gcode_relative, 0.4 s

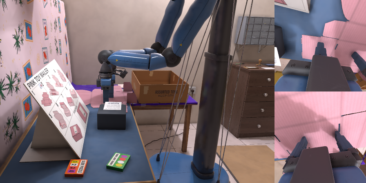R 502 -93 24, 0 0 -100, -2 -100 0, 94. L 540 118 52, 0 0 -100, -3 -100 0, 0. Base. Camera 593 1256 467, -18 -94 -30, -98 18 3

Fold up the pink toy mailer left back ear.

T2 G91 G1 X39.6 Y9.3 Z-21.7 A0.0 B0.0 C0.0 S0.4
